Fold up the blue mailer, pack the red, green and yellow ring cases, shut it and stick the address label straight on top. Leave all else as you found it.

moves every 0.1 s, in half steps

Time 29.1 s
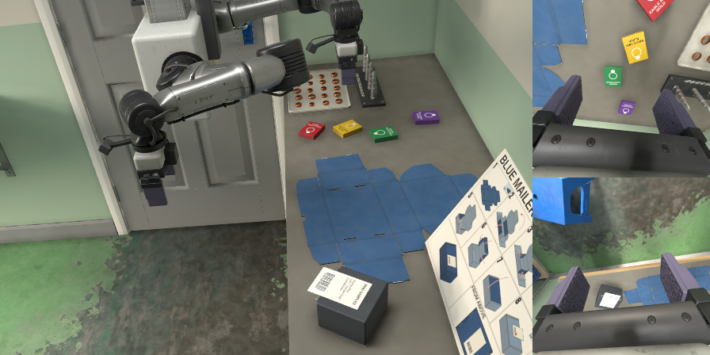C536 R428670480500600500502500600094e498627523 L542685618500600500502500600094e524649697

hold
R500496500 L500494500
R500482500e500482500 L500482500e500482500
R500466500e500464500 L500466500e500464500
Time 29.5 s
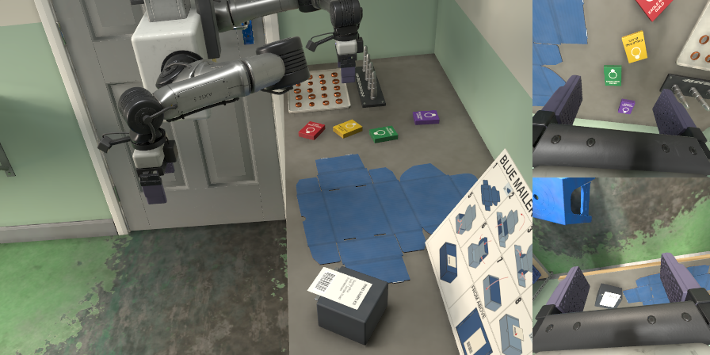C536 R428668480500600500502500600094e498626523 L542682618500600500502500600094e524648697

R502450499e500452500 L502452499e500452500
R502444499e498450501 L502444499e499450498
R500448500e498454501 L500448500e499452498
R498456501e500460500 L500456500e500458500
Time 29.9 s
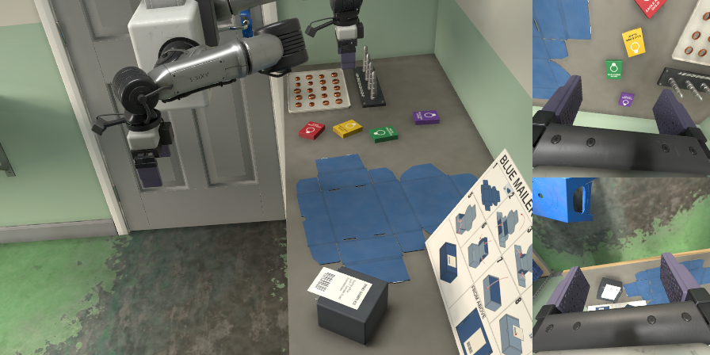C536 R429657480500600500502500600094e497616523 L542671618500600500502500600094e524638696

R498462501e502460499 L498462501e500462500
R500460500e500456500 L500458500e500458500
R500464500e500458500 L500462500e500460500
R500474500e502468499 L500476500e501468502
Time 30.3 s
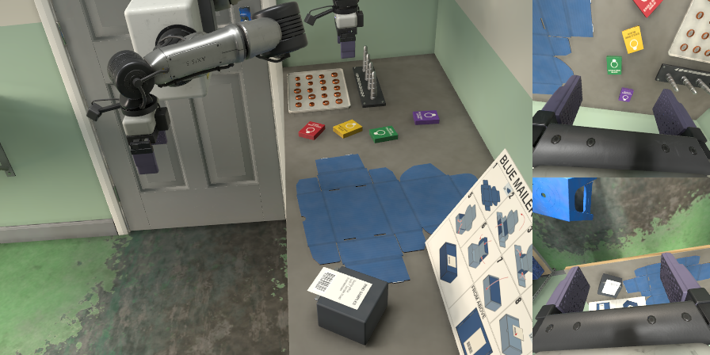C536 R428649480500600500502500600094e497607523 L542663618500600500502500600094e524629696

hold
L500500500
hold
hold
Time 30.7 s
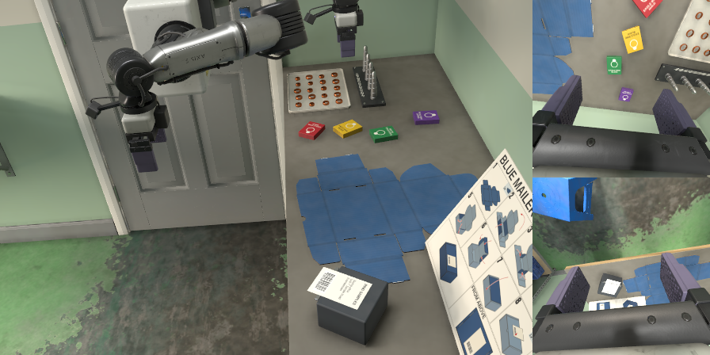C536 R428649480500600500502500600094e498606523 L542663618500600500502500600094e524627697

hold
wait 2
R497498500500498503500
R496498501500498506500
R493496501501496507500
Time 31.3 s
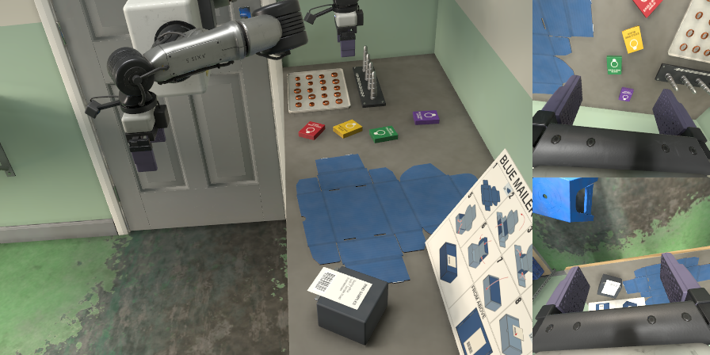C536 R428649480498600500501500600094e498606523 L542663618500600500502500600094e524627697

R491496502501494510500e506518498
R488494502502494514500e512528498
R488492502503494516500e512530498
R487490503503492516500e509526498
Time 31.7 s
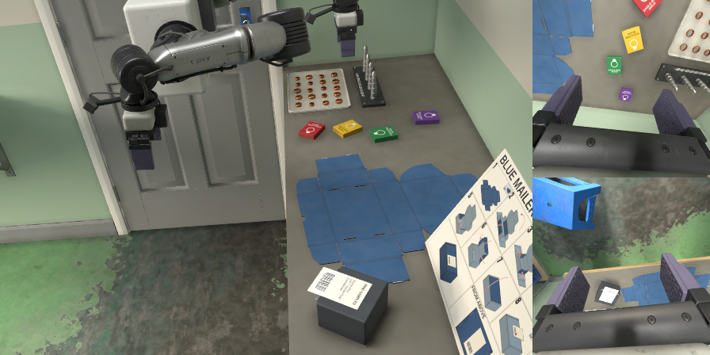C536 R426647480489599501497499600094e500611523 L542663618500600500502500600094e524627697

R484488503503490519500e510534497
R483488504504490523500e512536498
R483486504505488525500e512540498
R483482504506488526500e512544498
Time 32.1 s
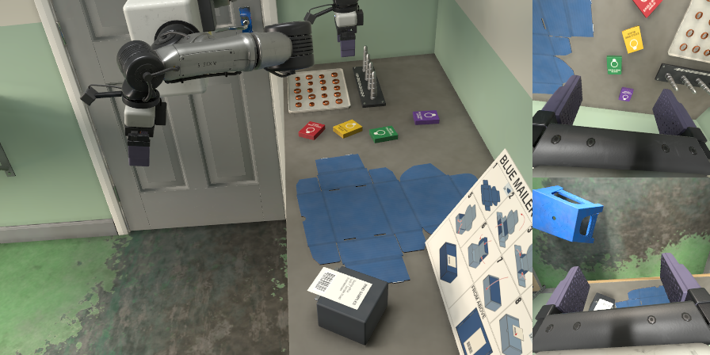C536 R423645481474597502490495599094e502618523 L542663618500600500502500600094e524627697

R483478504508486528500e510552497
R482474507507486530500e509552498
R482472507509486532500e510556499
R485470507511486535500e506560498
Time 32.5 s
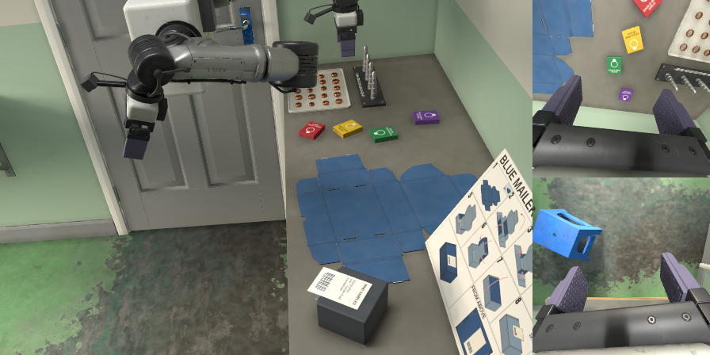C536 R419640482454589503482487598094e504628522 L542663618500600500502500600094e524627697

R488466508514486535500e502562496
R491462508515486537500e503566497
R494460508517486538500e496570495
R496456508519486541500e495574497
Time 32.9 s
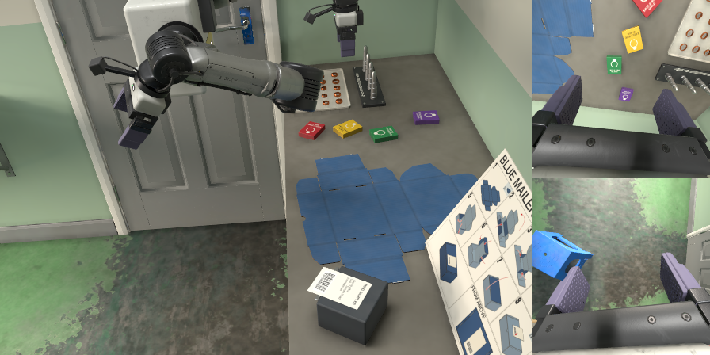C536 R417632484432573506478472593094e504642521 L542663618500600500502500600094e524627697

R501456510521488543500e489578496
R508452512522490544500e489580499
R513448512523492546500e482578497
R520450512526492546500e477582498
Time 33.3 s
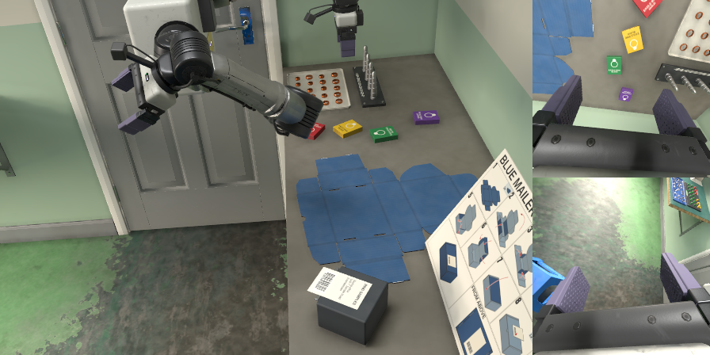C536 R418622486413548509483451586094e502658521 L542663618500600500502500600094e524628697

R526448512527494548500e471580496
R534450513529498549500e463584497
R543452514530500551500e458584496
R550456516531502549500e453582498
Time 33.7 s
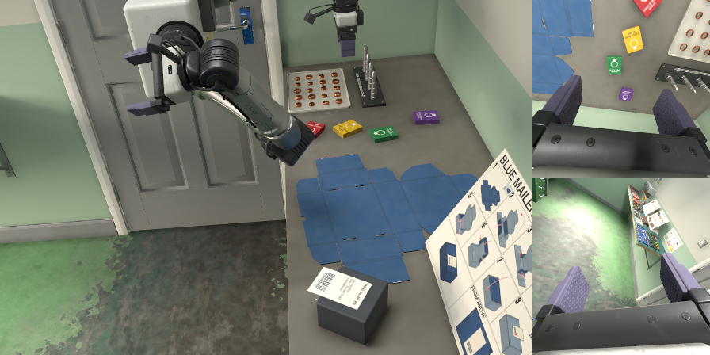C536 R425612489402512513501432574094e495674520 L542663618500600500502500600094e524627697

R558460516531506549500e448578497
R567464517530510551500e441576498
R574472516528514552500e435574497
R580480517528516552500e431572498
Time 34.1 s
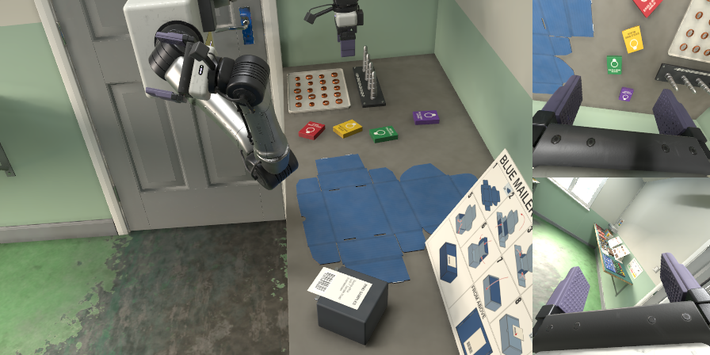C536 R439605492405474517531424557094e483690520 L542663618500600500502500600094e524627697

R584488518528520552500e425566498
R591498520527522553500e418562499
R595508519524526553500e412556498
R596520521521528553500e411550497
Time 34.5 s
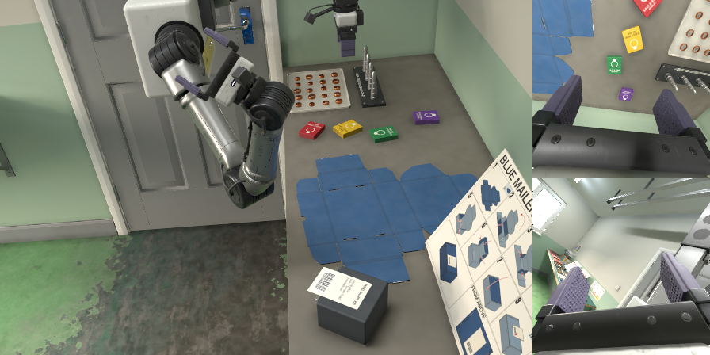C536 R457604496425437522566433535094e467703520 L542663618500600500502500600094e524627697

R596532521518530553500e407544498
R602544521515532552500e404538498
R611556519515532558500e401528497
R638570514518524571500e401524497
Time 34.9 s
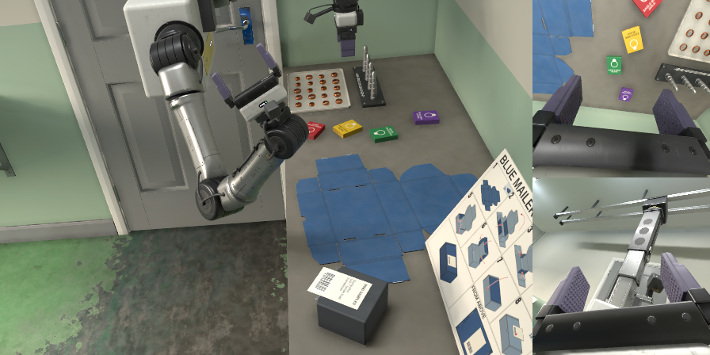C536 R478612501460412525592461511094e448711519 L542663618500600500502500600094e524627697

R678584509527508587500e418514499
R704588506536488592500e455506499
R708586513542472590500e490500501
R698586529541462586500e513500500
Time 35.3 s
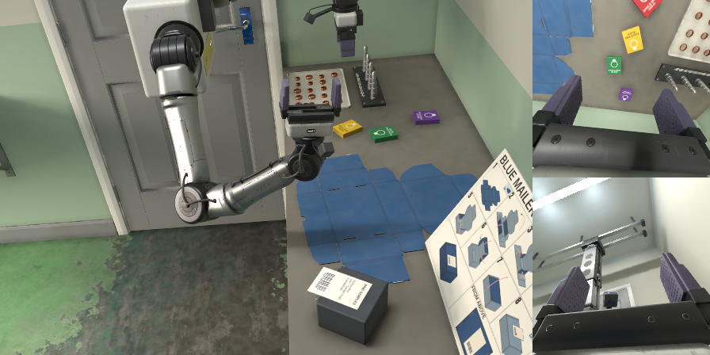C536 R516630503519402504597519514094e438713519 L542663618500600500502500600094e524627697

R686594550537458581500e524498501
R676604571534454581500e531496500
R663614593529450580500e534494500
R642620613523446580500e537492500
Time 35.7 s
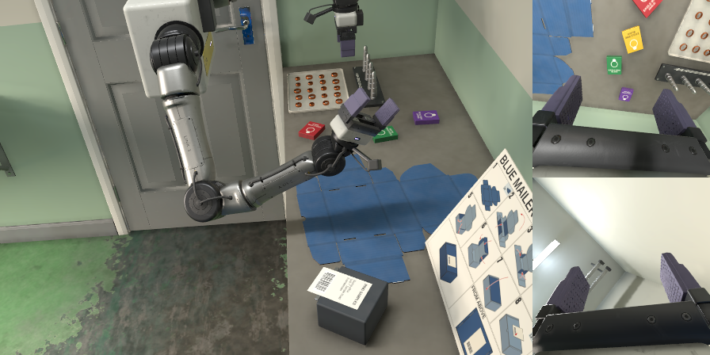C536 R552651517569428498564560549094e444712520 L542663618500600500502500600094e524627697

R620622626519446578500e538488499
R598618634516448578500e543484495
R577610637514448575500e547480494
R556600631509450573500e552476490
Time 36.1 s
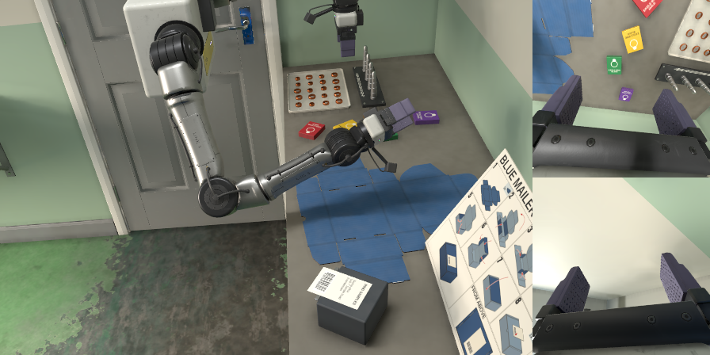C536 R573676543593472523505572570094e452710520 L542663618500600500502500600094e524627697

R537588624507452570500e555470488
R524578608504458570500e558466488
R512568592502464567500e558460488
R501558575499470567500e556456486
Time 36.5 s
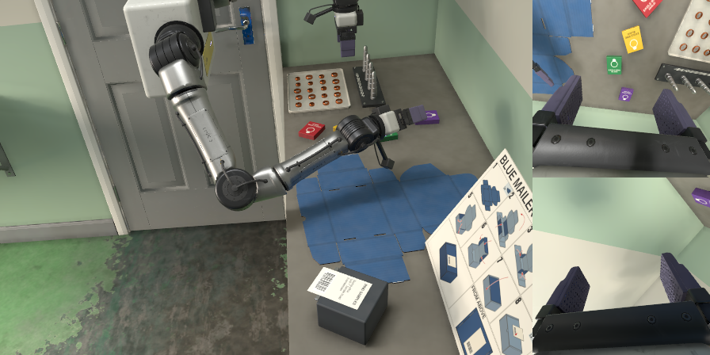C536 R578693566585515550452559565094e463704518 L542663618500600500502500600094e524627697

R492552559495476565500e555452485
R487546540490482563500e551452486
R479544525488488560500e547452487
R475538511487492558500e542452488
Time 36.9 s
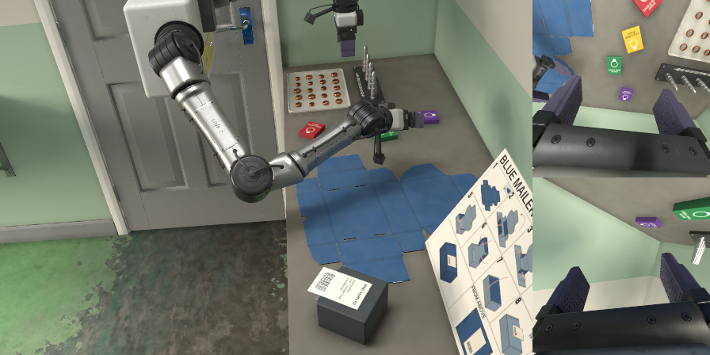C536 R576704575563552558423534554094e473695515 L542663618500600500502500600094e524627697

R472534500484496555500e538452489
R471528490481498552500e533454490
R469524482480500548500e529456491
R468518475481504545500e526458491
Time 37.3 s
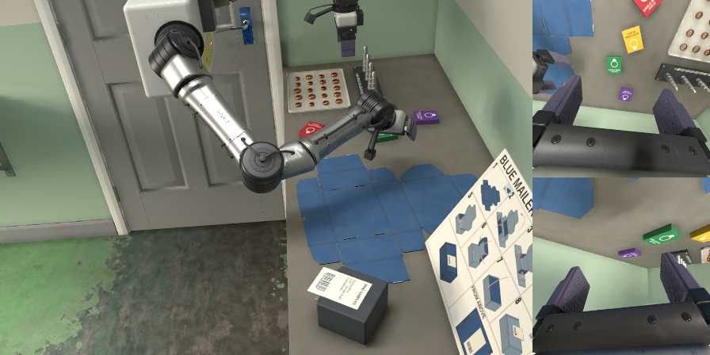C536 R569710574538578550414509550094e480685513 L542663618500600500502500600094e524627697

R467512470478506542500e523458491
R467508467478508539500e520464493
R470504465479508537500e518464493
R472500466480508532500e516466494
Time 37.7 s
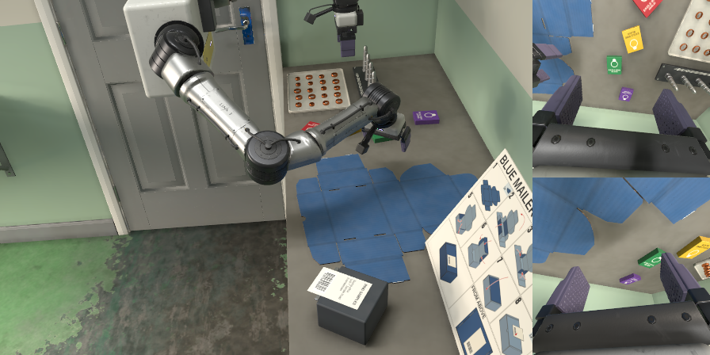C536 R563712567516592536417493555094e484678512 L542663618500600500502500600094e524627697

R473496465480508530500e513470494
R474496467482508525500e510472494
R479494468482508523500e509476495
R480492470484508521500e507478496
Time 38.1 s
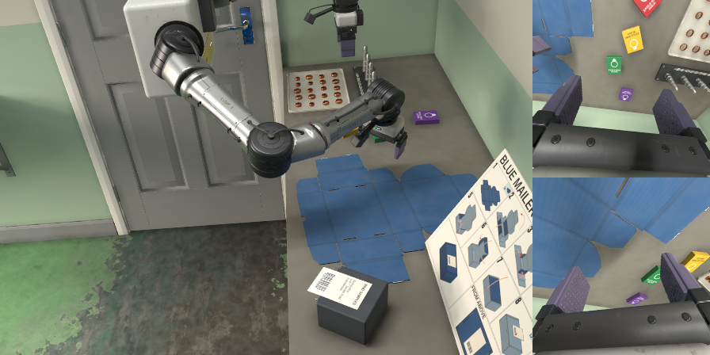C536 R558711560500597523422486561094e486672510 L542663618500600500502500600094e524627697

R482492473487508519500e507478496
R485494479489506515500
R487494482491504511500
R490494485492504509500
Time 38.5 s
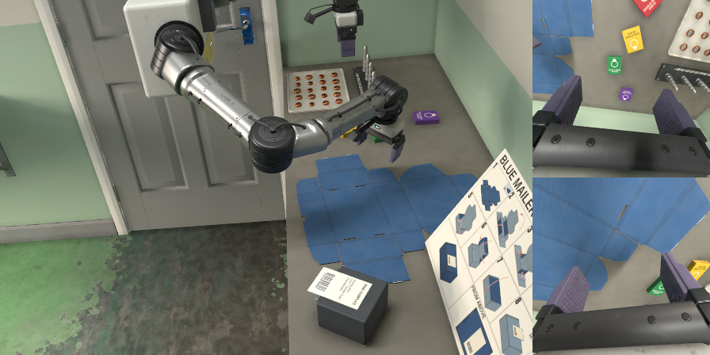C536 R554710555490598515427483566094e487668510 L542663618500600500502500600094e524627697

R494496490495504507500
R496498495495502504500
hold
hold
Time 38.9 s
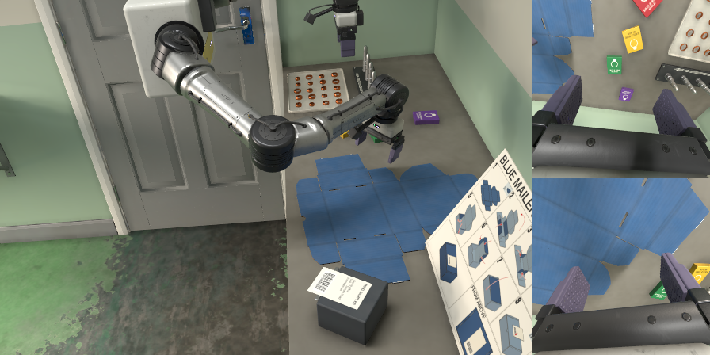C536 R553709554487598512428483568094e487668510 L542663618500600500502500600094e524627697

R500500500
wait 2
B502500495
B507500485
B513500472
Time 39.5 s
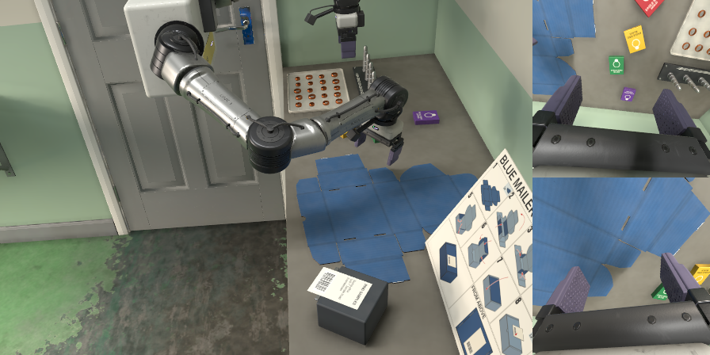C536 R552710551487598512430482569094e486668508 L543663615500600500504500600094e526627695

B519500459
B525501448
B530503438
B534504430
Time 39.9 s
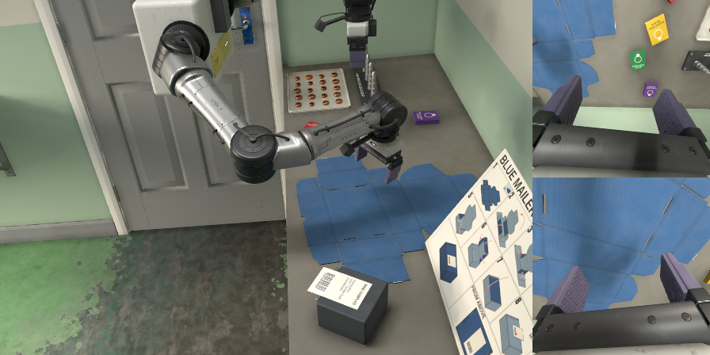C536 R549709531490598514442483579094e478668500 L549663596500600500520500598094e542627679

B537506424
B539508420
B539510419
B538513419
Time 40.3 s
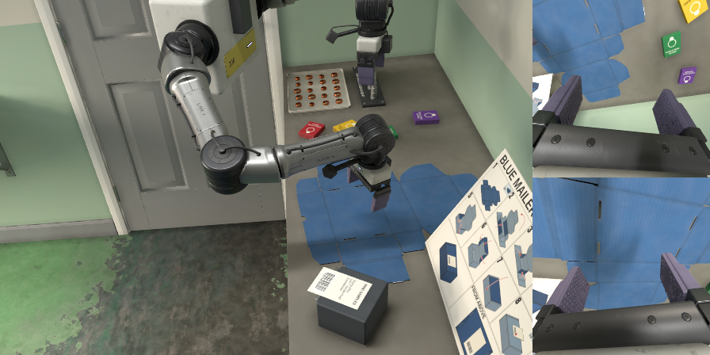C536 R538709506493598516461483591094e462668493 L553663569500600500542500591094e565627653

B535515422
B532515427
B528515434
B524514442
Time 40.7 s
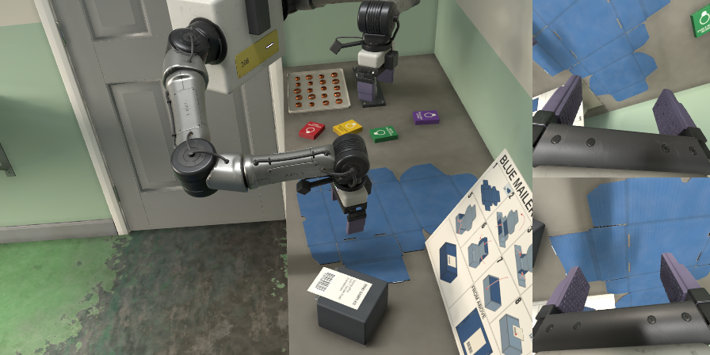C536 R525709491497598517480483597094e447668492 L552663549500600500559500581094e581627627

B519512453
B513510465
B508507478
B503503490
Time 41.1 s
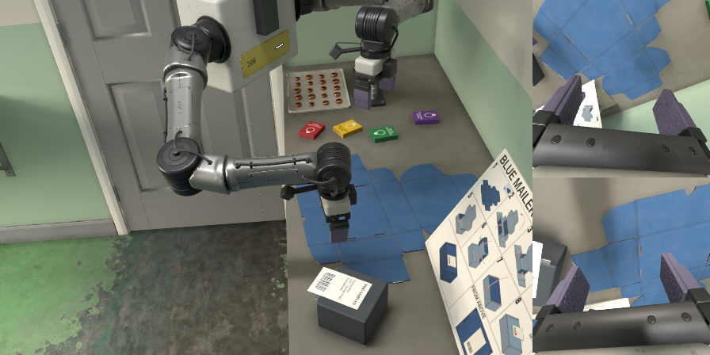C536 R518709486498598517489482598094e439668495 L550663542500600500566500575094e587627614

hold
hold
hold
hold
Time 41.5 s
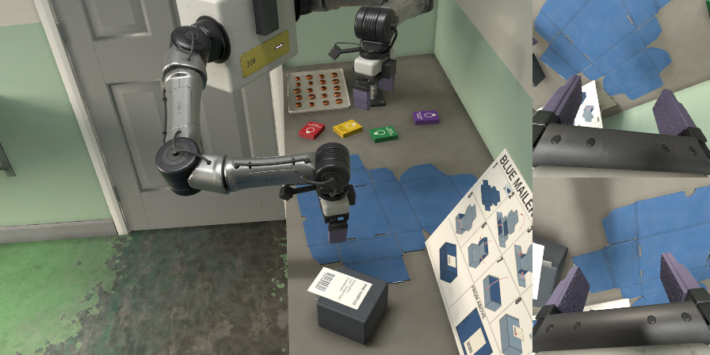C536 R517709486498598517489483598094e438668495 L550663542500600500566500575094e587627614

R493518498500500500460 L476528518500490500460
R483536496500500500460 L449556538500480500460
R482552497500500500460 L435572550500474500460
R492554496500502500500 L436570549500474500460
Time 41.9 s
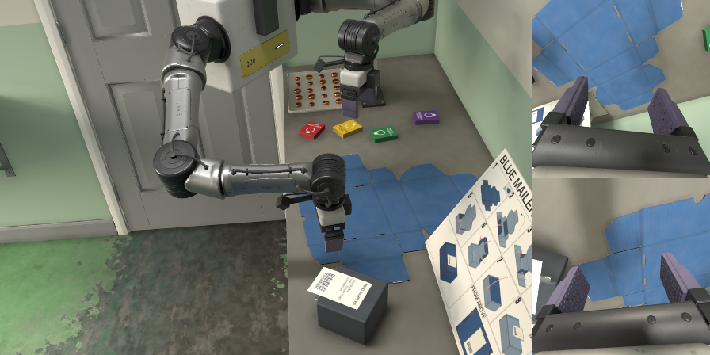C536 R515717485498598517489482598092e436670495 L540674549500600500555500583075e588632614

R500556497 L439568546500474500460
R502554496500500500460 L438568547501476502460
R499556498500500500460 L435570547501476502460
R499554498500502500460 L435570547500474500460e490532488
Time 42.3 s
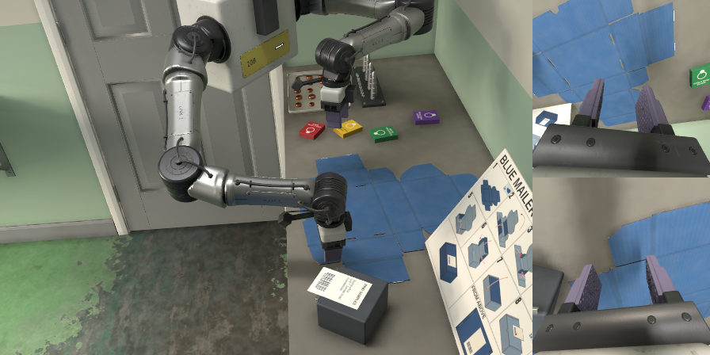C536 R515728484498598518490482598056e437674497 L527688558500600500540500592039e588640613

R500554500500502500464 L437570546500474500460e484538484
R502550499 L438568547500474500465e484542484
R500534500 L437570546501474502500
L439572546500476500500
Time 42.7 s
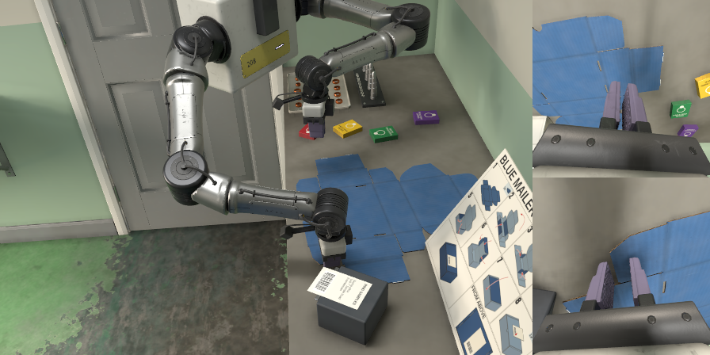C536 R515737485498598518491482598024e438679499 L514703568500600500522500598003e585649610

L447578540500476500500
L458588531500474500500
L476596518500474500500
L491600508500474500500
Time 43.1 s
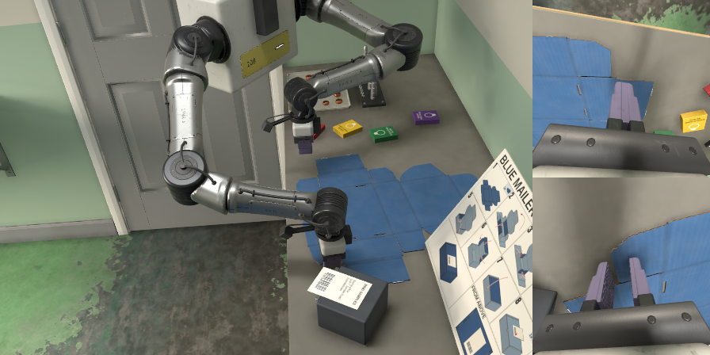C536 R515737484498598518491482598024e438678499 L507721573501600500504500600000e580662608

L498604501498476501500e486564514
L500598497498476501500e486558514
L502562496
L500524497500494500500
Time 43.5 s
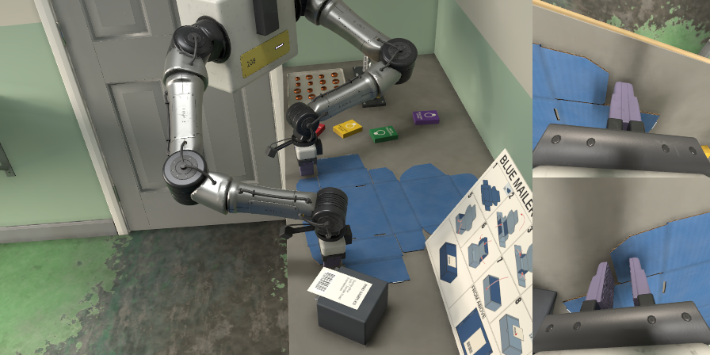C536 R515737484498598518491482598024e438678499 L506738573500600500491500600000e577674611

L502500499
hold
hold
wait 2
L500498497
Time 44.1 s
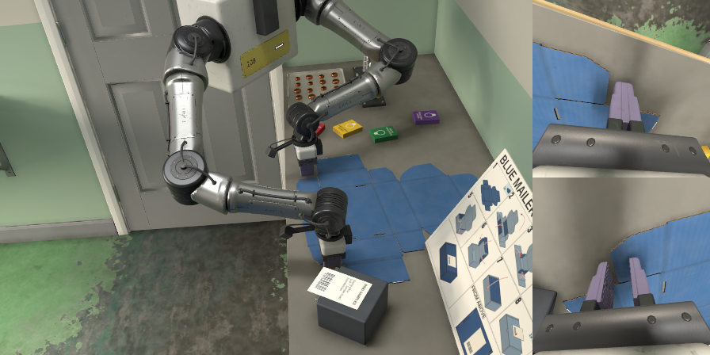C536 R515737484498598518491482598024e438678499 L507737573500600500490500600000e577674611

hold
hold
hold
R500508503 L499510498
R500514503 L500516497
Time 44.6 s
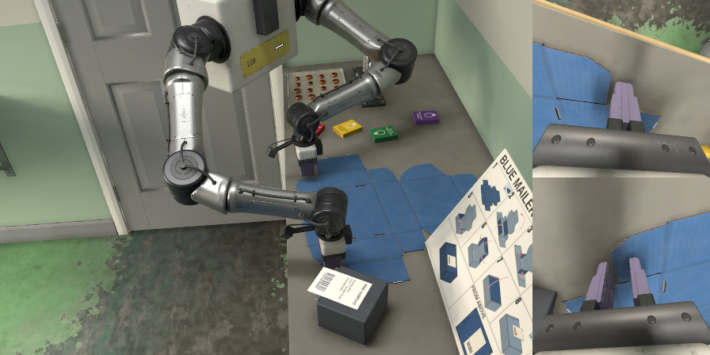C536 R515737484498598518491482598024e438678499 L507738572500600500490500600000e577674611

R500512506 L500514494501502502500
R498506507 L501504492
R498506510 L501504486500500500500
R498506513 L500504484
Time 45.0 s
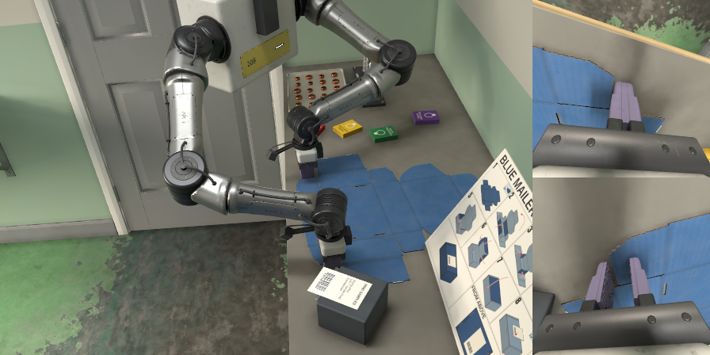C536 R515738485498599517491483598025e438679499 L507739571500600501491499600000e576675610

R499504511 L501502489
R498500507 L500498494
R498488507 L500486494
R498474510 L501472492
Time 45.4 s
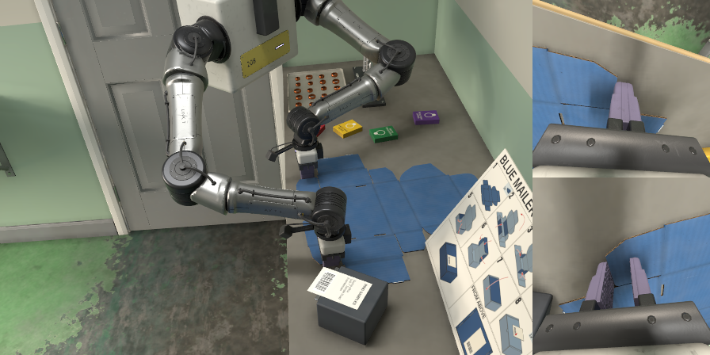C536 R515737486498599517491483598025e437679499 L507738571500600501491499600000e576674610

R500462516 L503460485
R500458518 L503458482
R500458521 L502458477
R498462528 L501460470497500500500e497470484
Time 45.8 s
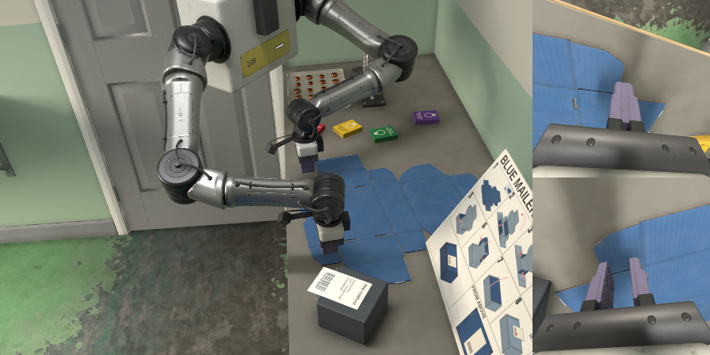C536 R514729489498598517491482598024e436676498 L507730567500600500491500600000e576670608

R496468542 L502468459489500499500e497470484
R494476552503500500500 L504476449477500498500
R494488560516500500500 L505490444472500498500
R495496562528500502500 L505502441472500498500
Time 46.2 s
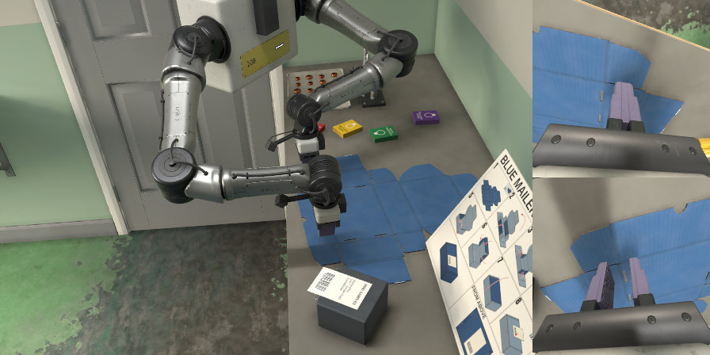C536 R513724499498598521491479597024e433676498 L508725557501599487491513599000e576666606

R497506558534500503500e501510504 L505514441483500499500
R497514552531500503500 L506520442492500499500
R495526546527500504500 L503528448
R495534541521500503500 L502538456
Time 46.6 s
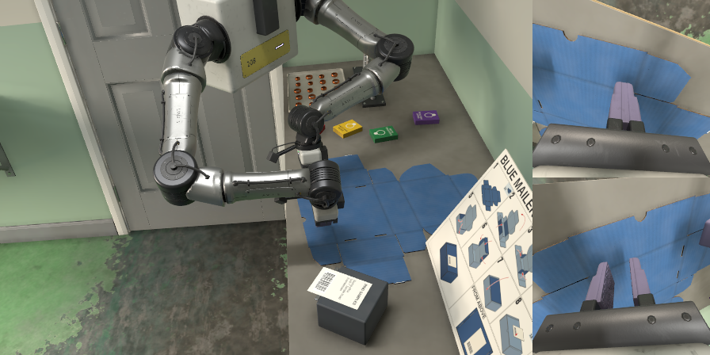C536 R513727510496591541491458591024e433679499 L509729545502598479491521597000e572668603

R497544534514500501500 L503548469
R499546524 L503552479e481524496
R498532513 L501536489
hold
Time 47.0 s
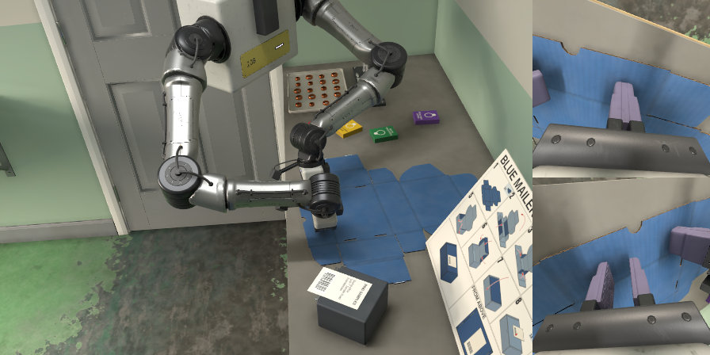C536 R512735516495588547492453588024e434683501 L509738540502598479491521597000e568672602

hold
hold
R500500500
R500494497497500500500 L500494503503500500500
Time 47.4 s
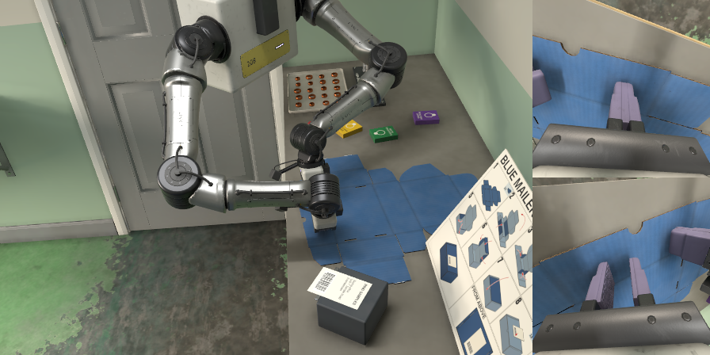C536 R512735516496588547492453588024e433683501 L509738540502598479491521597000e568672602

R501468483483500499500 L498460520511500501500
R505440462469500497500 L495424538520500502500
R508438435462500495500 L497412555520500502500e527448501
R507454421463500497500 L496426561517500501526
